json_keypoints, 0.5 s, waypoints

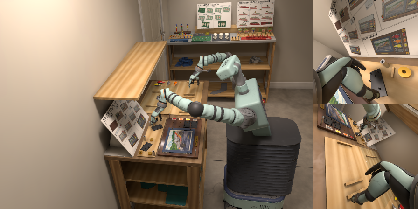R 482 -220 110, 0 0 -100, 82 58 0, 42, tips 13 2 105, 12 76 106, 5 37 62. L 689 205 54, 0 0 -100, -53 -85 0, 43, tips 12 -2 104, 13 -78 106, 5 -37 62. Base. Camera 272 1581 1085, 24 -82 -53, -97 -22 -10
{"right": {"points": [481.6, -219.9, 229.6, 457.0, -238.1, 109.5, 507.5, -202.3, 109.7], "thumb": [12.9, 1.9, 104.6], "index": [12.5, 76.2, 105.6], "middle": [5.2, 36.7, 62.3]}, "left": {"points": [689.2, 205.4, 173.6, 672.3, 178.3, 53.7, 706.0, 231.7, 53.5], "thumb": [12.3, -1.7, 104.5], "index": [12.6, -77.7, 105.5], "middle": [5.4, -37.0, 62.5]}, "base": [0.0, 0.0, 0.000]}

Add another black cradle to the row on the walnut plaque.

{"right": {"points": [481.6, -219.9, 229.6, 457.0, -237.9, 109.5, 507.4, -202.2, 109.7], "thumb": [12.7, 2.3, 104.6], "index": [12.6, 75.8, 105.6], "middle": [5.2, 36.7, 62.4]}, "left": {"points": [692.0, 207.3, 144.2, 674.7, 180.2, 24.4, 707.8, 234.0, 24.1], "thumb": [12.4, -1.5, 104.5], "index": [12.6, -76.9, 105.5], "middle": [5.5, -37.0, 61.8]}, "base": [0.0, -0.1, 0.000]}
